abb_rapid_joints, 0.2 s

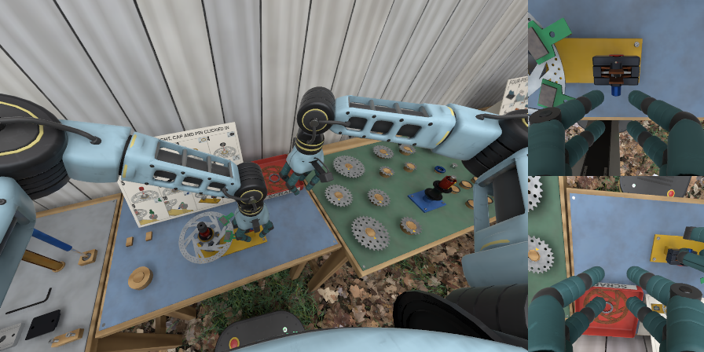R joints 97 53 -93 116 -85 90 141, 425 -181 997, 0 0 -100, -19 98 0, 21, tips 19 -19 131, 19 19 131, -19 19 131, -19 -19 131. L joints 109 2 -122 101 -76 57 6, 369 -37 885, 0 0 -100, 11 -99 0, 24, tips 19 20 131, 19 -20 131, -19 -20 131, -19 20 131. Torso joints 706. Base. Camera 130 -18 1403, 64 -14 -76, -21 -98 0
T_ROB_R: MoveAbsJ [97.1,52.9,-93.5,115.7,-85.4,90.0,141.5], vmax, fine, tool0;
T_ROB_R: g_MoveTo 21.4;
T_ROB_R: Set_thumb [18.6,-19.0,131.2];
T_ROB_R: Set_index [18.6,18.7,131.0];
T_ROB_R: Set_middle [-18.6,19.0,131.1];
T_ROB_R: Set_ring [-18.6,-19.2,131.1];
T_ROB_L: MoveAbsJ [108.6,2.1,-122.2,101.5,-75.6,56.7,5.9], vmax, fine, tool0;
T_ROB_L: g_MoveTo 23.6;
T_ROB_L: Set_thumb [18.6,20.0,131.3];
T_ROB_L: Set_index [18.6,-19.9,131.3];
T_ROB_L: Set_middle [-18.6,-19.9,131.3];
T_ROB_L: Set_ring [-18.6,19.9,131.3];
Set_torso [705.6];
Set_base [0.0,0.0,0.0];

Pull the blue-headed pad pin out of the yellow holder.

T_ROB_R: g_MoveTo 21.9;
T_ROB_R: Set_thumb [18.6,-19.2,131.3];
T_ROB_R: Set_index [18.6,19.0,131.4];
T_ROB_R: Set_middle [-18.6,18.8,131.4];
T_ROB_R: Set_ring [-18.6,-19.5,131.4];
T_ROB_L: MoveAbsJ [107.7,1.6,-123.0,100.9,-76.4,56.0,6.1], vmax, fine, tool0;
T_ROB_L: g_MoveTo 23.8;
T_ROB_L: Set_thumb [18.6,20.1,130.8];
T_ROB_L: Set_index [18.6,-20.1,131.5];
T_ROB_L: Set_middle [-18.6,-20.1,131.5];
T_ROB_L: Set_ring [-18.6,20.1,131.5];
Set_base [0.0,0.1,0.0];
